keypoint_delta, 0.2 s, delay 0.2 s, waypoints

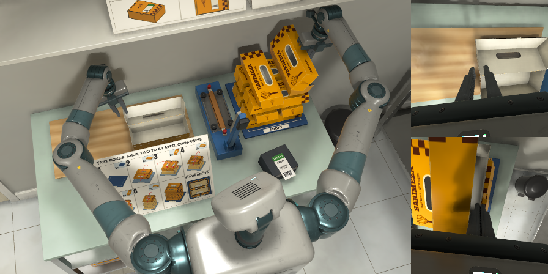R 436 1301 1047, -13 99 -4, 96 14 26, 1. L -296 1438 891, 16 99 3, 91 -16 38, 22. Base. Camera 1578, 3 88 48, 100 -3 0

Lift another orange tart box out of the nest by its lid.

R494531503504500500495499498 L504529506503500496503500496 B500500500
